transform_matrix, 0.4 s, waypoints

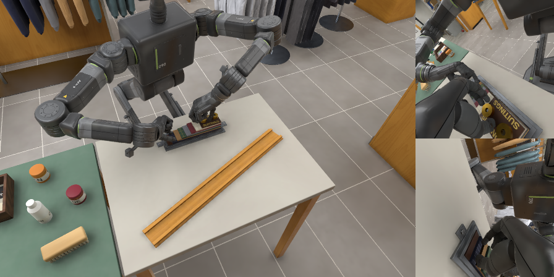R 367 -186 33, 16 60 -78, -96 26 0, 10, tips 14 28 124, 15 64 125, 6 43 73, -9 41 65, -21 39 58. L 406 -54 75, 0 1 -100, 56 83 1, 32, tips 15 -23 124, 23 -70 126, 6 -71 125, -10 -40 62, -22 -39 56. Base. Camera 1026 -527 872, -50 40 -76, 63 78 0
right matrix: -0.208 -0.964 0.163 0.367 -0.756 0.264 0.599 -0.186 -0.620 0.001 -0.784 0.033; gripper: 0.010; thumb: 0.014 0.028 0.124; index: 0.015 0.064 0.125; middle: 0.006 0.043 0.073; ring: -0.009 0.041 0.065; little: -0.021 0.039 0.058
left matrix: -0.827 0.562 0.000 0.406 0.562 0.827 0.007 -0.054 0.003 0.006 -1.000 0.075; gripper: 0.032; thumb: 0.015 -0.023 0.124; index: 0.023 -0.070 0.126; middle: 0.006 -0.071 0.125; ring: -0.010 -0.040 0.062; little: -0.022 -0.039 0.056
base: 0.000 0.000 0.000

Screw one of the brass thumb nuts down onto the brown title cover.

right matrix: -0.207 -0.964 0.165 0.367 -0.760 0.264 0.593 -0.186 -0.616 -0.003 -0.788 0.029; gripper: 0.013; thumb: 0.015 0.028 0.124; index: 0.015 0.067 0.125
left matrix: -0.993 -0.120 -0.001 0.405 -0.120 0.993 0.004 -0.053 0.000 0.004 -1.000 0.076; gripper: 0.033; thumb: 0.015 -0.023 0.125; index: 0.024 -0.071 0.126; middle: 0.007 -0.071 0.125; ring: -0.010 -0.040 0.065; little: -0.022 -0.040 0.058
